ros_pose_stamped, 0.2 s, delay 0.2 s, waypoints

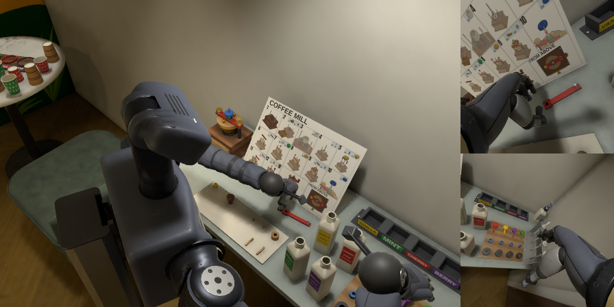R 440 -329 1140, 0 0 -100, 100 0 0, 96, tips 15 -12 123, 21 106 124, 4 106 125, -13 107 122, -28 104 102. L 499 168 851, 0 -1 -100, -86 -51 0, 18, tips 17 -23 106, 17 -70 108, 6 -44 74, -10 -40 66, -21 -39 59. Base. Camera -23 -544 1939, 28 66 -70, 91 -41 -1
right_pose: {position: {x: 0.4404, y: -0.3292, z: 1.1399}, orientation: {x: -0.707, y: -0.707, z: 0.000, w: 0.000}}
right_gripper: {position: 0.0960}
right_thumb: {thumb_x: 0.0149, thumb_y: -0.0120, thumb_z: 0.1231}
right_index: {index_x: 0.0211, index_y: 0.1056, index_z: 0.1242}
right_middle: {middle_x: 0.0039, middle_y: 0.1063, middle_z: 0.1253}
right_ring: {ring_x: -0.0125, ring_y: 0.1067, ring_z: 0.1216}
right_little: {little_x: -0.0281, little_y: 0.1044, little_z: 0.1022}
left_pose: {position: {x: 0.4987, y: 0.1681, z: 0.8514}, orientation: {x: 0.867, y: -0.497, z: 0.002, w: 0.002}}
left_gripper: {position: 0.0185}
left_thumb: {thumb_x: 0.0166, thumb_y: -0.0234, thumb_z: 0.1063}
left_index: {index_x: 0.0169, index_y: -0.0701, index_z: 0.1075}
left_middle: {middle_x: 0.0060, middle_y: -0.0436, middle_z: 0.0745}
left_ring: {ring_x: -0.0099, ring_y: -0.0401, ring_z: 0.0661}
left_little: {little_x: -0.0214, little_y: -0.0390, little_z: 0.0595}
base: {forward: 0.0000, left: 0.0000, turn_left: 0.000}

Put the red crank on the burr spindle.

right_pose: {position: {x: 0.4400, y: -0.3285, z: 1.1398}, orientation: {x: -0.707, y: -0.707, z: 0.000, w: 0.000}}
left_pose: {position: {x: 0.4988, y: 0.1680, z: 0.8453}, orientation: {x: 0.868, y: -0.497, z: 0.001, w: 0.002}}
left_gripper: {position: 0.0187}
left_thumb: {thumb_x: 0.0166, thumb_y: -0.0231, thumb_z: 0.1064}
left_index: {index_x: 0.0163, index_y: -0.0702, index_z: 0.1082}
left_middle: {middle_x: 0.0060, middle_y: -0.0436, middle_z: 0.0746}
left_little: {little_x: -0.0211, little_y: -0.0394, little_z: 0.0593}
base: {forward: -0.0001, left: 0.0000, turn_left: 0.001}
